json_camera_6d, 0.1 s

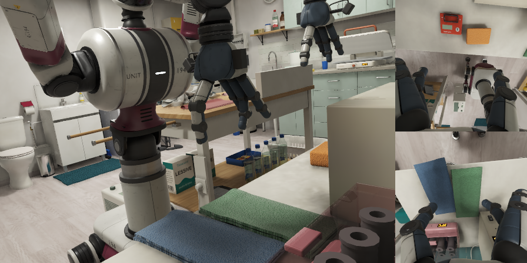R 49 -9 552, 11 97 21, 73 -22 64, 89, tips 0 -58 145, 23 98 133, 0 49 147, -23 98 133. L 335 -204 851, 12 97 20, -72 22 -65, 126, tips 0 76 145, 23 -102 130, 0 -74 147, -23 -102 130. Camera 1103, -12 -97 -20
{"right": {"position": [0.049, -0.009, 0.552], "rotation": [-0.672, -0.080, 0.736, 0.732, -0.220, 0.645], "gripper": 0.089, "thumb": [0.000, -0.058, 0.145], "index": [0.023, 0.098, 0.133], "middle": [0.000, 0.049, 0.147], "ring": [-0.023, 0.098, 0.133]}, "left": {"position": [0.335, -0.204, 0.851], "rotation": [0.679, 0.069, -0.731, -0.724, 0.225, -0.652], "gripper": 0.126, "thumb": [0.000, 0.076, 0.145], "index": [0.023, -0.102, 0.130], "middle": [0.000, -0.074, 0.147], "ring": [-0.023, -0.102, 0.130]}}

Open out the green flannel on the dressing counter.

{"right": {"position": [0.080, 0.027, 0.548], "rotation": [-0.665, -0.072, 0.744, 0.738, -0.218, 0.639], "gripper": 0.071, "thumb": [0.000, -0.050, 0.145], "index": [0.023, 0.102, 0.129], "middle": [0.000, 0.037, 0.147], "ring": [-0.023, 0.102, 0.129]}, "left": {"position": [0.335, -0.205, 0.851], "rotation": [0.679, 0.069, -0.731, -0.724, 0.224, -0.652], "gripper": 0.126, "thumb": [0.000, 0.076, 0.145], "index": [0.023, -0.103, 0.129], "middle": [0.000, -0.074, 0.147], "ring": [-0.023, -0.103, 0.129]}}
